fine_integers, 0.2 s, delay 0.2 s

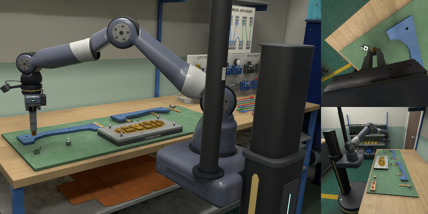R 497 452 98, 0 0 -100, 97 -26 0, 15. Base. Camera -616 796 457, 75 -62 -24, -63 -78 4
49718,45183,9820,-24913,-19114,-37,1481,0,0,0

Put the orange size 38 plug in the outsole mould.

48171,33929,10381,-20124,-24134,-6,714,2,-2,2
